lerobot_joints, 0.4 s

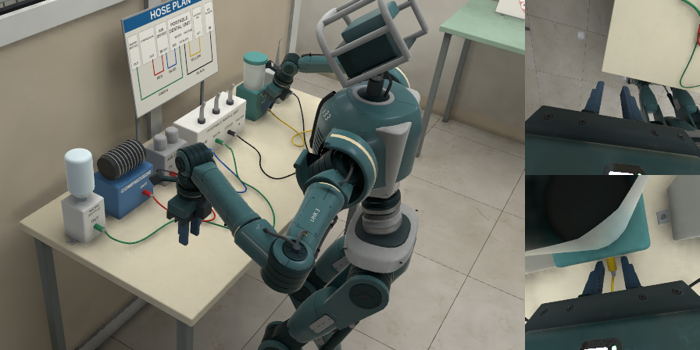R joints 24 77 -35 88 71 -59 20, 466 -534 850, 36 -7 -93, -19 -98 0, 30. L joints 129 94 -114 125 -84 101 -160, 318 401 1025, 4 -2 -100, -19 -98 1, 31. Torso joints 396. Base. Camera -159 1399 1977, 25 -78 -57, -93 -36 8
{"right_j1.pos": 23.9, "right_j2.pos": 77.2, "right_j3.pos": -35.5, "right_j4.pos": 88.4, "right_j5.pos": 70.9, "right_j6.pos": -58.6, "right_j7.pos": 19.8, "right_grip.pos": 28, "left_j1.pos": 128.8, "left_j2.pos": 94.5, "left_j3.pos": -114.3, "left_j4.pos": 124.6, "left_j5.pos": -84.4, "left_j6.pos": 100.9, "left_j7.pos": -159.7, "left_grip.pos": 28, "t1.pos": 396.4, "forward.pos": 0.0, "left.pos": 0.0, "turn_left.pos": 0.0}

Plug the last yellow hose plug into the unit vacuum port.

{"right_j1.pos": 22.2, "right_j2.pos": 82.6, "right_j3.pos": -34.6, "right_j4.pos": 93.6, "right_j5.pos": 73.3, "right_j6.pos": -58.5, "right_j7.pos": 23.8, "right_grip.pos": 28, "left_j1.pos": 128.8, "left_j2.pos": 94.5, "left_j3.pos": -114.2, "left_j4.pos": 124.6, "left_j5.pos": -84.4, "left_j6.pos": 100.9, "left_j7.pos": -159.7, "left_grip.pos": 28, "t1.pos": 396.4, "forward.pos": 0.0, "left.pos": 0.0, "turn_left.pos": 0.0}
